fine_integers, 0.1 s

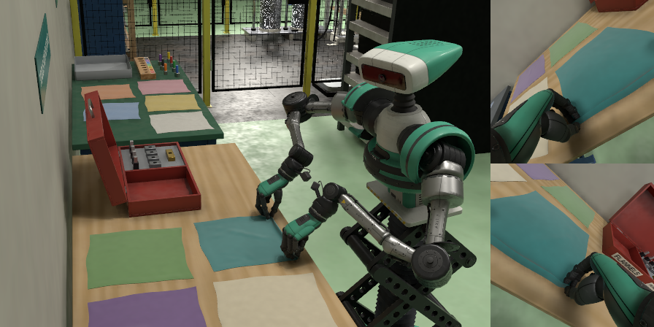R 417 -131 16, 1 0 -100, 100 0 1, 0, tips 15 37 125, 25 52 126, 7 53 125, -10 40 66, -21 39 60. L 413 109 15, 0 -1 -100, -100 0 0, 3, tips 15 -37 124, 23 -55 125, 6 -55 125, -10 -40 66, -22 -39 60. Base. Camera 952 1464 951, -25 -88 -41, -96 26 2
41739,-13086,1553,22171,22181,73,22,1474,3703,12472,2450,5179,12594,683,5272,12550,-977,4007,6620,-2148,3874,6005,41320,10898,1489,22211,-22208,102,273,1547,-3728,12427,2348,-5493,12518,611,-5508,12500,-1000,-4007,6585,-2156,-3938,5955,0,0,0

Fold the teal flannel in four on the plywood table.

41650,-13084,1321,22175,22180,47,0,1474,4303,12472,2394,4762,12512,583,4671,12550,-979,4011,6641,-2126,3867,6007,41228,10903,1357,22195,-22200,42,38,1547,-4102,12415,2348,-5093,12518,611,-5108,12500,-1002,-4012,6570,-2136,-3945,5949,-11,20,0
